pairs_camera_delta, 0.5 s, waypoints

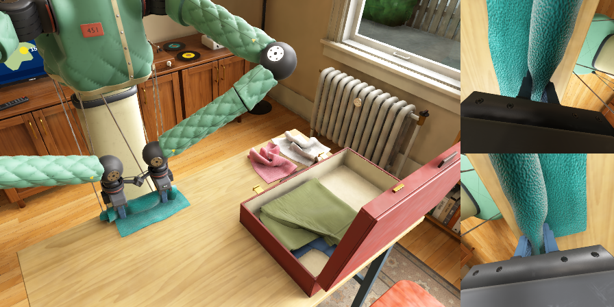R -388 210 1196, -1 78 63, 48 56 -68, 21. L -251 163 1255, -1 78 63, -48 -56 68, 18. Base. Camera 939, 1 -78 -63

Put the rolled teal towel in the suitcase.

R: position x=+5 y=-45 z=-38 rotation rx=+0.0 ry=-1.1 rz=-0.8 grip=-4 | L: position x=+5 y=-45 z=-36 rotation rx=-0.1 ry=-1.1 rz=-1.0 grip=-3 | base forward=+0 left=+0 turn_left=+0.0
